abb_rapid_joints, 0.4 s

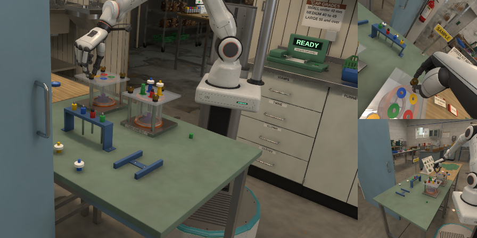R joints 76 23 102 35 45 -97, 315 -563 174, -1 -2 -100, 91 -42 0, 9, tips 15 46 177, 26 88 178, 10 64 99, -14 59 88, -31 58 80. Torso joints 540. Base. Camera 1745 92 611, -92 -16 -37, -21 97 11
MoveAbsJ [76.3,23.3,101.7,35.2,45.4,-97.0], vmax, fine, tool0;
g_MoveTo 8.6;
Set_thumb [15.4,46.0,176.7];
Set_index [26.0,88.2,178.1];
Set_middle [9.6,63.6,99.0];
Set_ring [-14.3,58.8,88.2];
Set_little [-30.9,57.8,79.8];
Set_torso [539.6];
Set_base [0.0,0.0,0.0];

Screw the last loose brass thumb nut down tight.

MoveAbsJ [76.3,23.2,101.8,35.2,45.3,-96.9], vmax, fine, tool0;
g_MoveTo 14.5;
Set_thumb [22.2,40.9,176.6];
Set_index [21.6,92.9,177.9];
Set_middle [9.6,63.5,98.2];
Set_ring [-14.4,59.0,87.9];
Set_little [-31.0,58.0,79.1];
Set_base [-0.2,0.0,0.0];
